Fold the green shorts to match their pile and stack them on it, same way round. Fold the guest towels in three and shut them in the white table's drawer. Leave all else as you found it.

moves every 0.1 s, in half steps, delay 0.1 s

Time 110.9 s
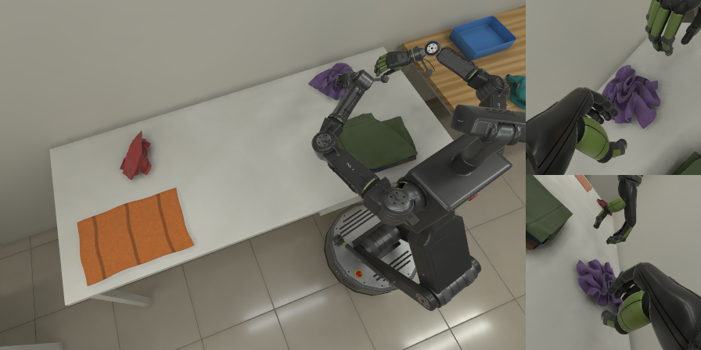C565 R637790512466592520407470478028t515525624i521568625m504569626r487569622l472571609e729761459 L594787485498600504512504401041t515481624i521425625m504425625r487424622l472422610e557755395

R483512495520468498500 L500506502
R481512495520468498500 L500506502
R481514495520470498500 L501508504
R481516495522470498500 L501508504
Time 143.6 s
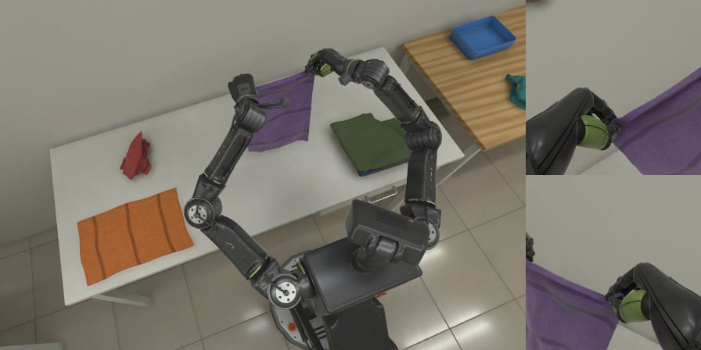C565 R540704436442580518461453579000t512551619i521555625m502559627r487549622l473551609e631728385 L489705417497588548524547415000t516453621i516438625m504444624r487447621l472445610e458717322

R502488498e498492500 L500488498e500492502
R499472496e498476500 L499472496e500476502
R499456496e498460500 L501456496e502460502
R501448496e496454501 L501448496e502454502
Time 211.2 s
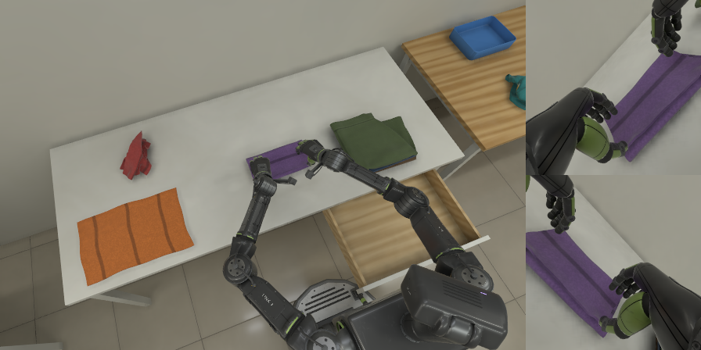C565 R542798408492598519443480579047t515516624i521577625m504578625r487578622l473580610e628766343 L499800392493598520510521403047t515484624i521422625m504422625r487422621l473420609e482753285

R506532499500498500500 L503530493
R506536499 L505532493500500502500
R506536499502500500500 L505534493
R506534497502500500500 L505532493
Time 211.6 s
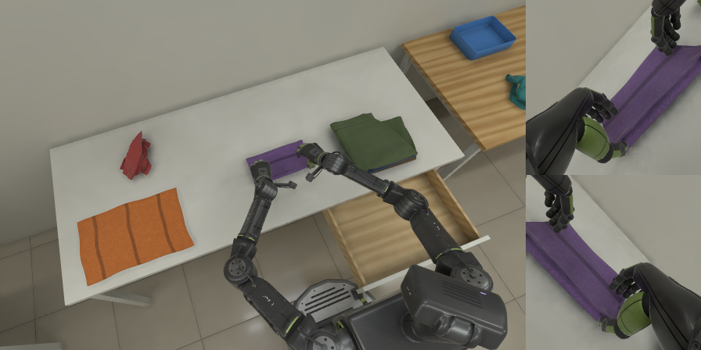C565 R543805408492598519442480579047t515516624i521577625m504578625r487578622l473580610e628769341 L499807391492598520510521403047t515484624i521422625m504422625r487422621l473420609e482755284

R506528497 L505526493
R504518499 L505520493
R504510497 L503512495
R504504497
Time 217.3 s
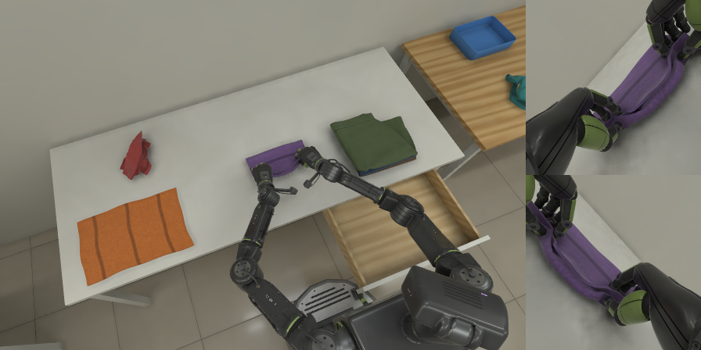C565 R540813413487594532443467575000t522547620i525563626m505559625r487555622l473557609e626775338 L499815395487594533508534406000t520454620i531440625m505438626r487444622l472442609e486764284

Lt501472484i488520492m500514494l501502500
Rt502527483i501472488r500499500
Rt502528483 Li493524490m501514494r501502500
Lt505473484i498527489l500501500
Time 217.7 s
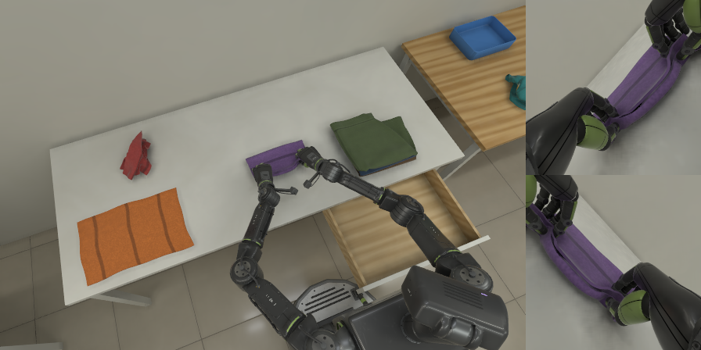C565 R540813412487594532443467575000t519547620i519563626m504558624r487554622l473556609e626775338 L499815395488594533508534406000t515452620i521437626m503439626r487445621l473444609e486764284

Rm501489495r500499499l499499500
Lr500501500
Lm503515493l500501500
Li501528488
R502502500 L498502498
R502490502 L498492500
R501476504 L498478502
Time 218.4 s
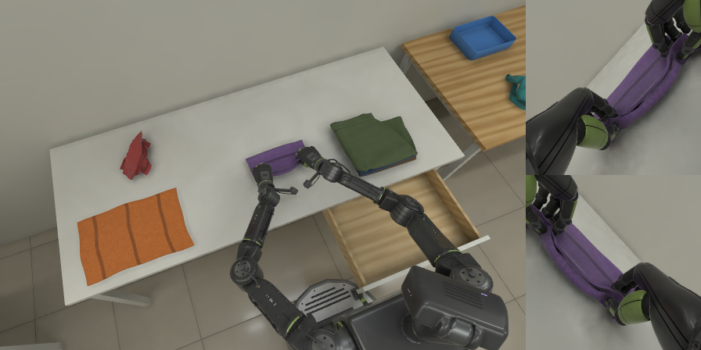C565 R540813412487594532443467575000t519547620i519563626m504558624r487554621l472555609e626775338 L499814395487594533508534406000t515452620i520437626m503439626r488446622l473445609e486764284

R499456504 L499458504
R498440502 L501440504
R500430500498500498500 L502428500498500498500
R502428498496500499500 L503426495494500499500
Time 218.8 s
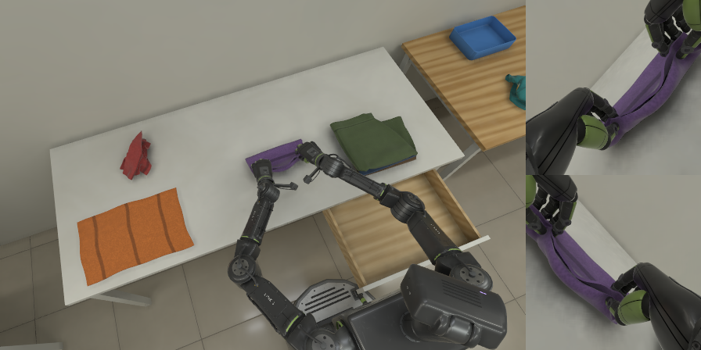C565 R540804414488594531443468575000t519547620i520563626m504558624r487553621l472555609e626772340 L499806396487594532509533406000t515452620i520437626m503439626r488446622l473445609e485760285

R503428495495500497500 L503428493493500497500
R504432491493500497500 L504432491493500497500e493458507
R508436486 L508436486e490460502
R512440477496500499500 L514440477496500499500
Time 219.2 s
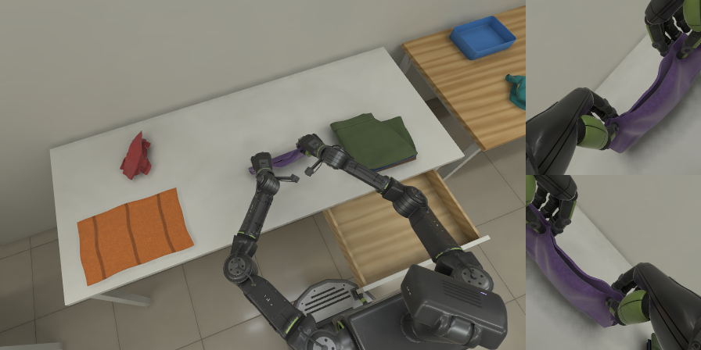C565 R540789412489596527442472576000t519547620i520563626m504558624r487553621l472555609e626765343 L499791395489595528509529405000t515452620i520437626m503439626r488446622l473445609e482752285

R520444466 L520446466
R527444456498500498500 L527446456498500498500r500501500
R531452449498500498500e536490508 L531452449496500499500
R533458447496500499500e536488508 L535456447
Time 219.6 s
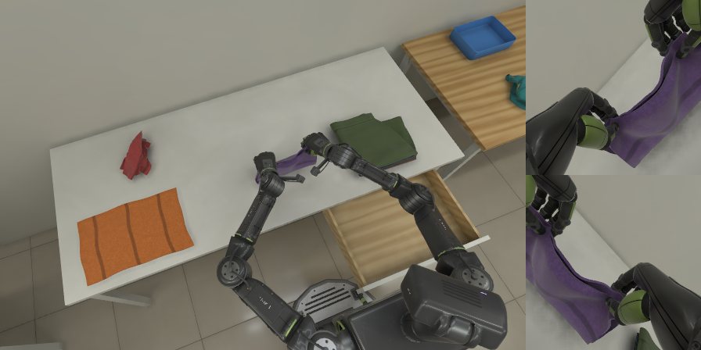C565 R545778405490596526442473577000t519547620i520563626m504558624r487553621l472555609e631762344 L504780387490596526510527404000t515452620i520437626m503439626r488447622l473445609e478746282

R533464449 L535464447
R533470449 L533470449
R533474447 L531472449
R533474447 L533474447
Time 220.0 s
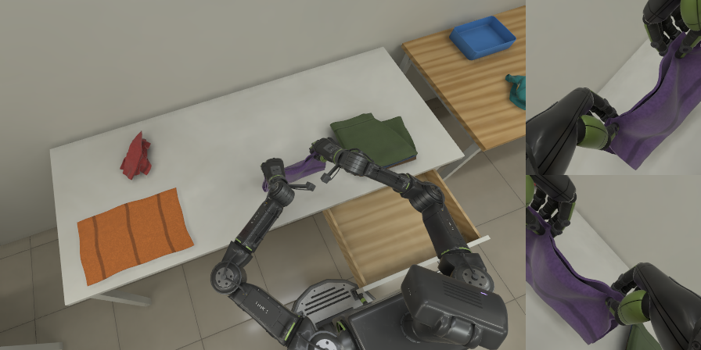C565 R551771394490596525442474577000t519547620i520563626m504558624r487553621l472555609e639761345 L510773376490596525510526404000t515452620i520437626m503439626r488447622l473445609e474743278

R533476447 L535476447498502500500e490482488
R535478445 L535478445e492484489
R536480442 L536480442e494492491
R538480442 L536482442498500498500e494494491
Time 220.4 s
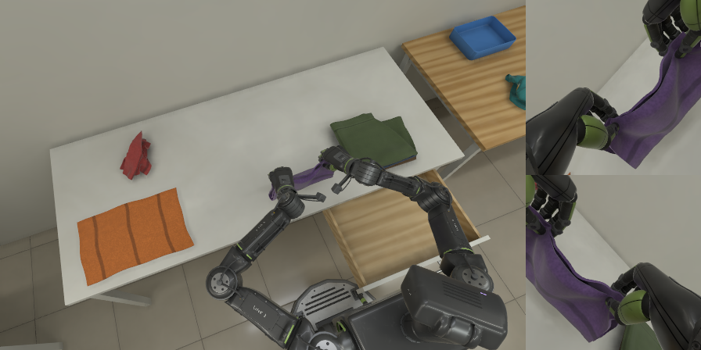C565 R558766382490596525442474577000t519547620i520563626m504558624r487553621l472555609e645761345 L517768365490596525509526404000t515452620i520437626m503439626r488447622l473445609e472741275

R536490444498500498500 L536490444e495494493
R532492451 L532492451
R524496463 L526496463
R516494475 L516494477
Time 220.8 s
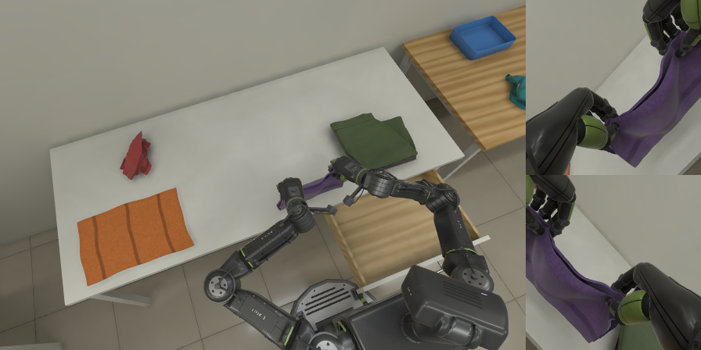C565 R566764371490597524442475578000t519547620i520563626m504558624r487553621l472555609e651762344 L524766354491596525509525404000t515452620i520437626m503439626r488447622l473445609e470740273

L508496488
R501498496
hold
hold
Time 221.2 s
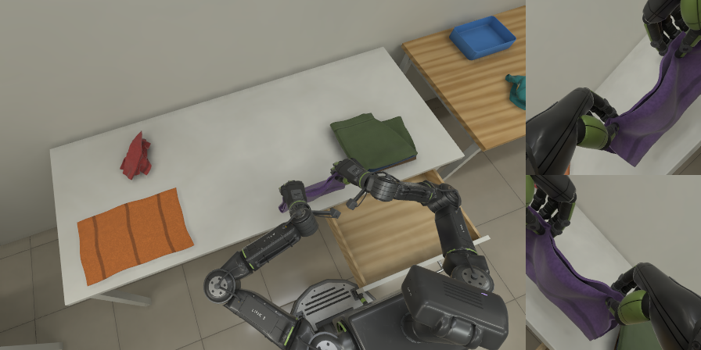C565 R567764369491597524442475578000t519547620i520563626m504558624r487553621l472555609e653762344 L526766352491597524509525404000t515452620i520437626m503439626r488447622l473445609e470739273

L502498498
hold
hold
hold
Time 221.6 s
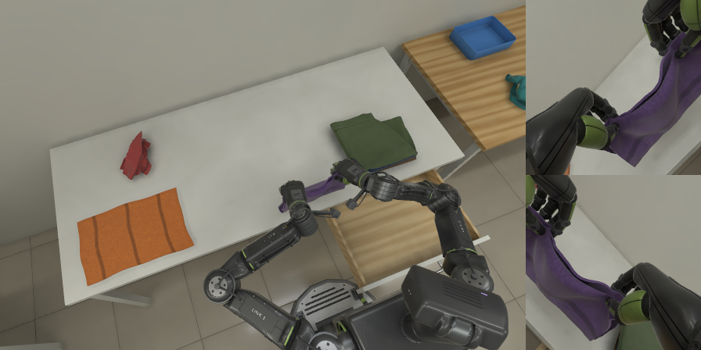C565 R567764369491597524442475578000t519547620i520563626m504558624r487553621l472555609e653762344 L526766352491597524509525404000t515452620i520437626m503439626r488447622l473445609e470739273

hold
hold
R502498498
hold
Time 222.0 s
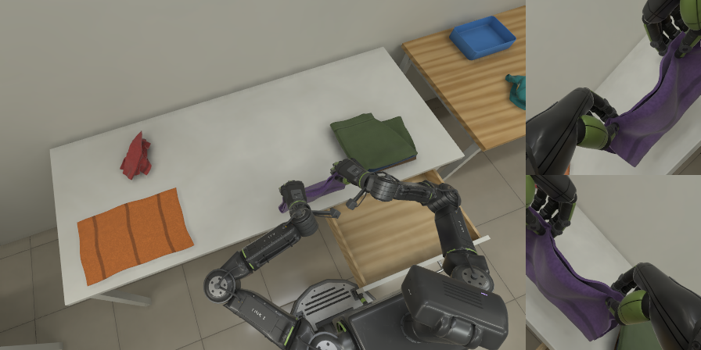C565 R567764369491597524442475578000t519547620i520563626m504558624r487553621l472555609e652762344 L526766352491597524509525404000t515452620i520437626m503439626r488447622l473445609e470739273

hold
B500501498
B501503493
B502505486
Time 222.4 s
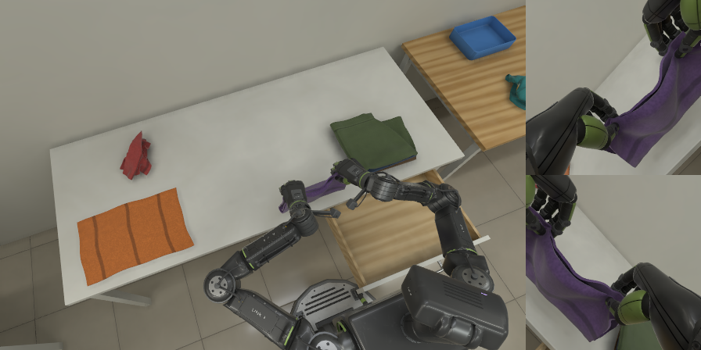C565 R567764369491597524443475578000t519547620i520563626m504558624r487553621l472555609e653762344 L526766352491597524509525404000t515452620i520437626m503439626r488447622l473445609e470739273

B503508479
B504511473
B505514466
Lt505473483 B506517460
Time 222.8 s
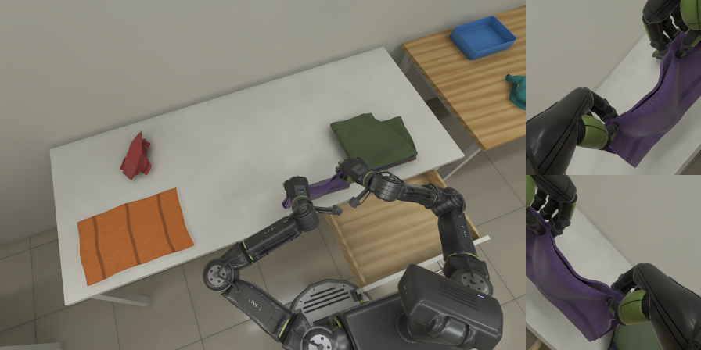C565 R572764371492597524448475582000t519547620i520563626m504558624r487553621l472555609e655762340 L530766357492597525502525403000t515452620i520437626m503439626r488447622l473445609e469739280

B507519454
B508521448
B509523442
B510525437
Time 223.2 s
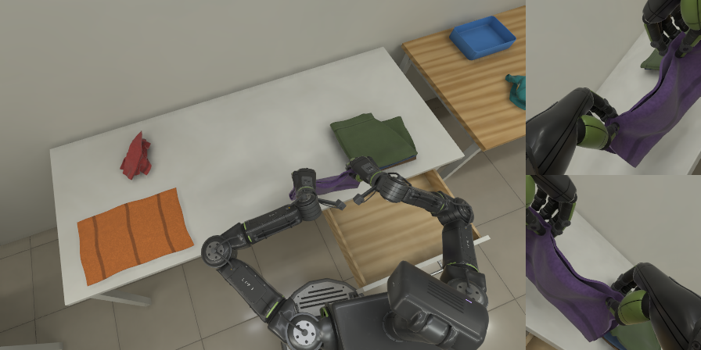C565 R582764372496597525460475588000t519547620i520563626m504558624r487553621l472555609e659762331 L538766364496597526489525404000t515452620i520436626m503439626r488447622l473445609e467739296

B510527433
B511528429
Ri500472488 B512530425
B513531422
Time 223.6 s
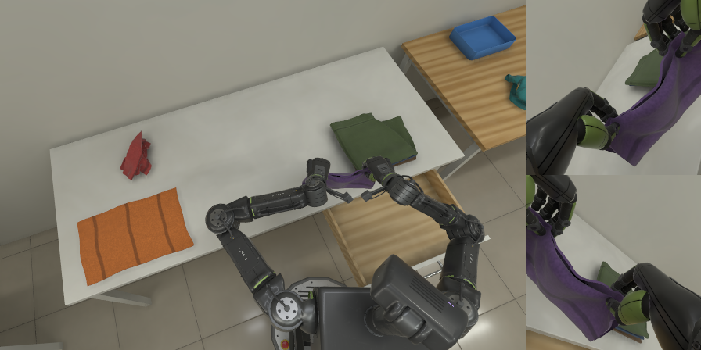C565 R596764372501597526479475595000t518547620i520563626m503558625r487553621l472555609e664762317 L552766373501597526469525408000t516452620i520436626m503439626r488447622l473445609e468739321

Rr500499500 B513532420
Rm501488495 B513533417
B514534415
Rt503529482 B514534414
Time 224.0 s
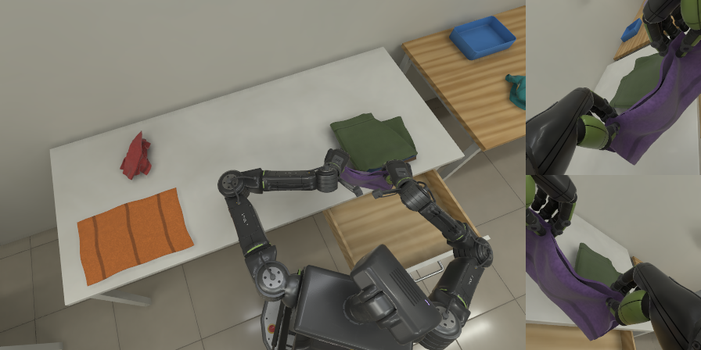C565 R613764369507597524502475597000t517547620i520562626m503558625r487552621l472555609e665762299 L570766381507597525448525418000t517452620i520436626m503440626r488447622l473445609e476739349

Ri499472488 B514534414
B514534414
Rl500499501 B514534415
Rt503530482m501487494 Lt503473483 B514533417
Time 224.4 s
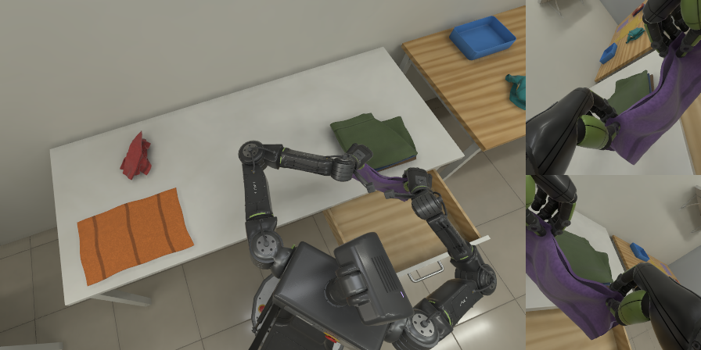C565 R629764361513597522527475593000t517546621i522562626m503559626r487552621l472555609e661762279 L590766383514597522429525434000t517452620i520436627m504440626r488447622l473445609e492739376

Rr500499500 B514533418
B513532420
Ri497472488m502487494 Li500529488 B512531423
B512529427
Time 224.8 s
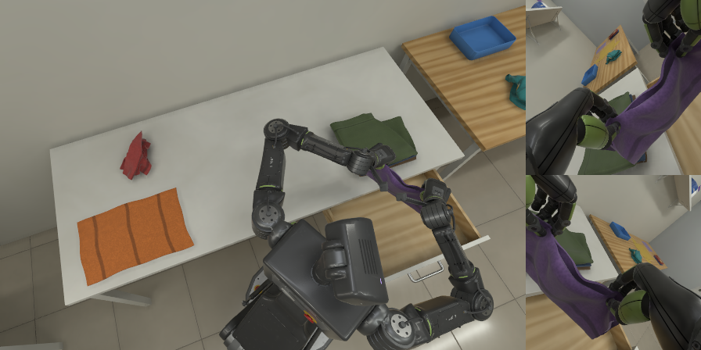C565 R642764350518597518549475584000t517547621i523562626m503558626r487552621l472554610e654762263 L610766381518597518415525453000t518452620i520436627m504441626r488447622l473445609e513739398

Rl500499500 B511527431
Rt504531481 B510526435
Rr500499500 B509524440
B509522445
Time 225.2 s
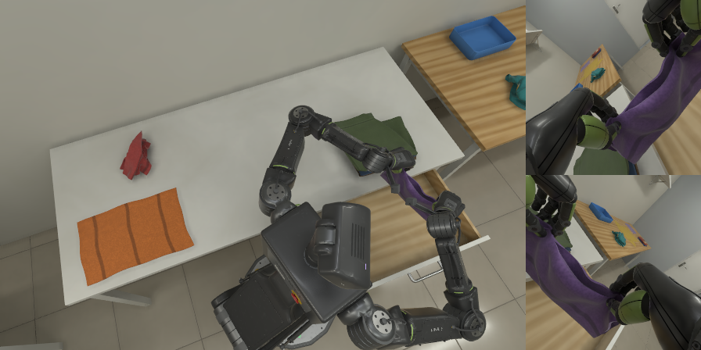C565 R650764338521597514565475572000t516546621i521561627m503558626r487551621l472553610e644762250 L625766375522597514407525472000t519452620i521436627m504441626r488447622l473445609e534739412

Rm501486494 B508520451
B506518456
Ri498472487m502486493 B505515462
Rl500499500 B505512469
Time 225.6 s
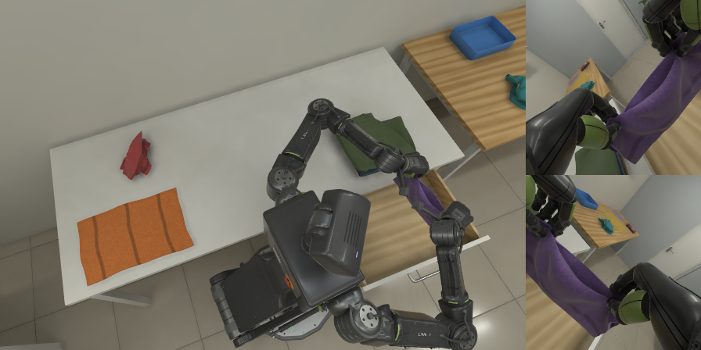C565 R655764329523597511574475562000t515546621i521561627m502558626r487551621l472553610e635762242 L635766369523597511404525485000t520452620i521436627m504441626r488447622l473445609e551739419

B504510476
B502507483
B501504489
hold
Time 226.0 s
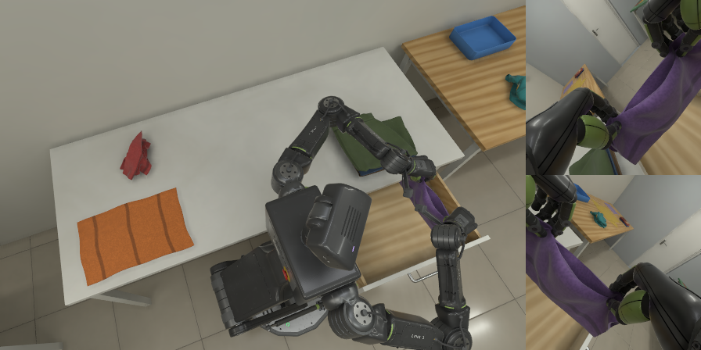C565 R656764325524597509578475557000t516546621i522561627m504558626r487550621l472552610e631762239 L639766366524597509404525491000t520452620i521436627m504441626r488447622l473445609e560739421

hold
hold
hold
hold
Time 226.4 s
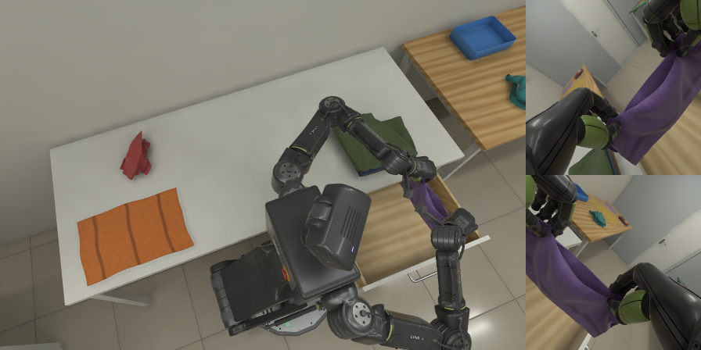C565 R656764324524597509578475557000t516546621i522561627m504558626r487550621l472552610e630762239 L640766365524597509404525492000t520452620i521436627m504441626r488447622l473445609e561739422

hold
hold
hold
hold
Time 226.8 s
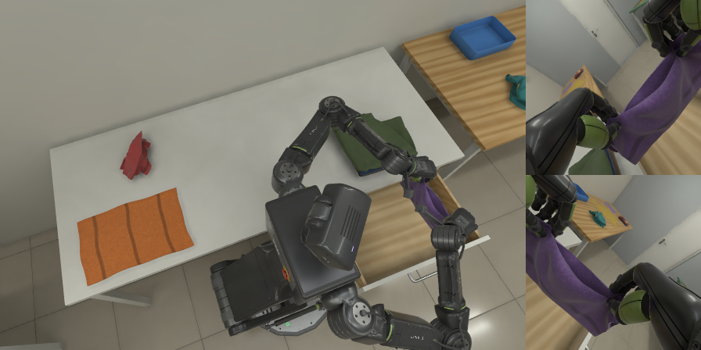C565 R656764324524597509578475557000t516546621i522561627m504558626r487550621l472552610e630762239 L640766365524597509404525492000t520452620i521436627m504441626r488447622l473445609e561739422

hold
R509502502 L509502502
R521508506 L521508506
R536518510 L536516510502500500500
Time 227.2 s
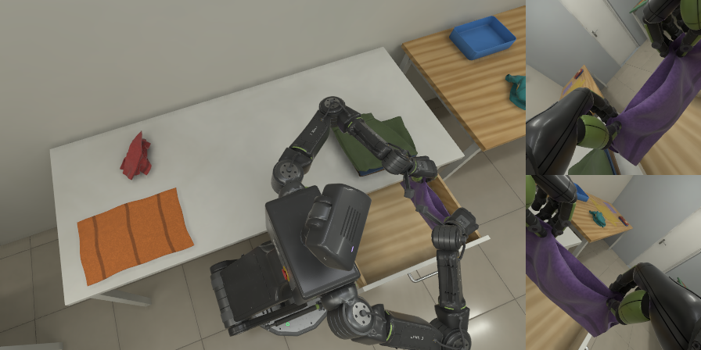C565 R658765325524597509578475557000t516546621i522561627m504558626r487550621l472552610e630762239 L641766366524597509404525492000t520452620i521436627m504441626r488447622l473445609e561740421

R547524512502502500500 L549522513502502500500
R552528515 L556528516502502502500
R554532516502502500500 L558532516504502501500
R554536516502502500500m501485493 L556534514
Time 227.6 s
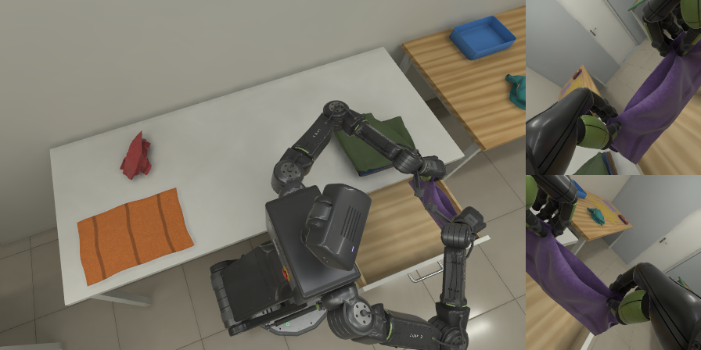C565 R668770328524597509579475556000t516546621i522561627m504558626r487550621l472552610e630764240 L652772369523597510403524493000t520452620i521436627m504441626r488447622l473445609e565742419

R552538515 L554538514e521512482
R549538513504502499500 L552538517502500500500
R547540514 L548538516504502499500
R545542514 L545542514
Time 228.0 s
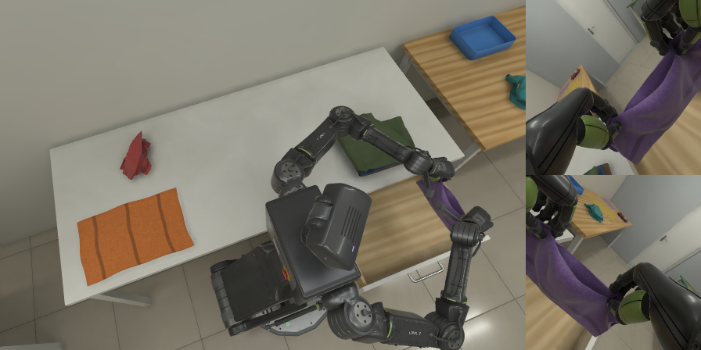C565 R680779331523597510580475555000t516546621i522561627m505559626r487550621l472552610e629766243 L664780372522597512403523494000t520452620i521436627m504441626r488447622l473445609e569745415

R543544514 L543544514
R539546515 L541544515
R537548513 L539548515
R537550513 L537550513502500498500
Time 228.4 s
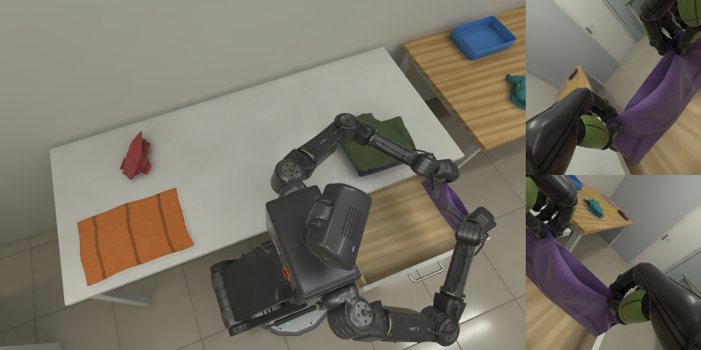C565 R689789334523597510580475555000t516546621i522561627m505559626r487550621l472552610e628769247 L674791376522597513403523495000t520452620i521436627m504441626r488447622l473445609e573750410

R537554513 L535554512
R533556512e497508525 L535554512
R530558511502502498500e497508527 L533558512
R528556509 L528556511
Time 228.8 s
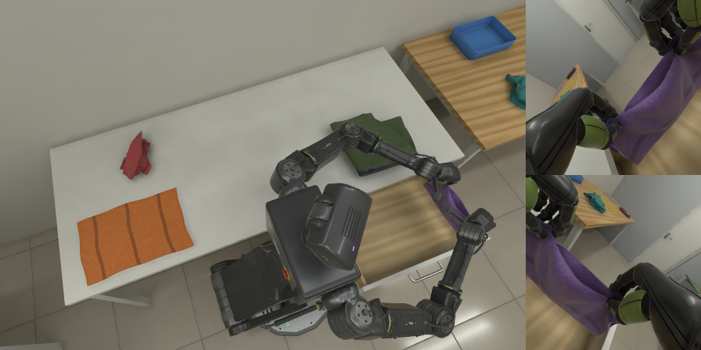C565 R698802337523597510580475555000t516546621i522561627m505558626r487550621l472552610e627771252 L682803378523597513403523495000t520452620i521436627m504441626r488447622l473445609e577755404

R526552507 L524552508
R518540507 L518540507
R511528504 L511528504e512506479
R504512501 L504512501
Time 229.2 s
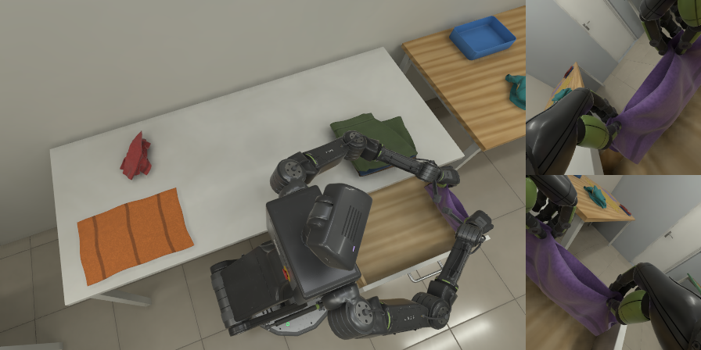C565 R703812339524597511580474555000t516546621i522561627m505559626r487550621l472552610e626773257 L687814380523597513403523495000t520452620i521436627m504441626r488447622l473445609e580760398

hold
hold
hold
hold
hold
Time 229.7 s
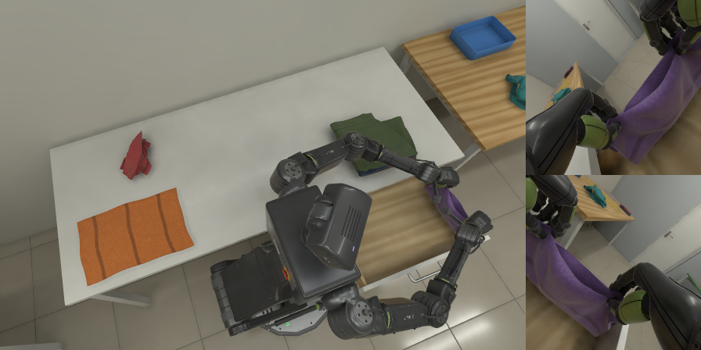C565 R703813339524596511580474554000t516546621i522561627m505559626r487550621l472552610e626774259 L688815380523596513403524495000t520452620i521436627m504441626r488447622l473445609e581760397

hold
L496496501
hold
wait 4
R502504502 L502504502
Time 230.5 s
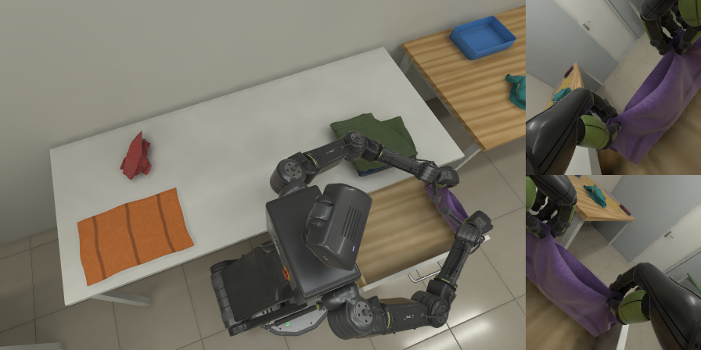C565 R703813339524596511580474554000t516546621i522561627m505559626r487550621l472552610e626774259 L688815381523596513403524495000t520452620i521436627m504441626r488447622l473445609e581760397

R507514505 L507512505
R508522509 L509522506
R505528507 L507528507
R494532501 L494532499
